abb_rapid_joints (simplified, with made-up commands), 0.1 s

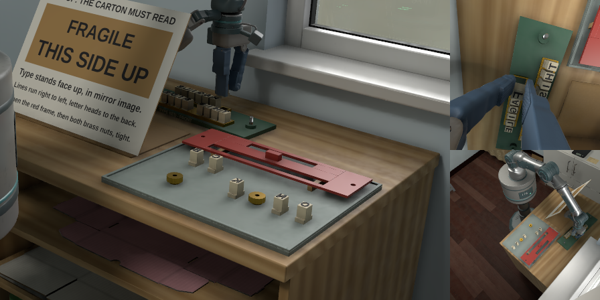R joints -12 69 61 -1 50 -89, 723 142 70, -1 -1 -100, -98 -19 1, 19. Torso joints 349. Base. Camera -241 -1151 576, 56 74 -37, 81 -58 6
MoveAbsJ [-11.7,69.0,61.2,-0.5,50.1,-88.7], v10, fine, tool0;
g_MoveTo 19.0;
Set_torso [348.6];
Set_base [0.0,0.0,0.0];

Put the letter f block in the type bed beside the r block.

MoveAbsJ [-11.8,70.5,60.9,-0.3,48.3,-91.5], v100, fine, tool0;
g_MoveTo 14.1;
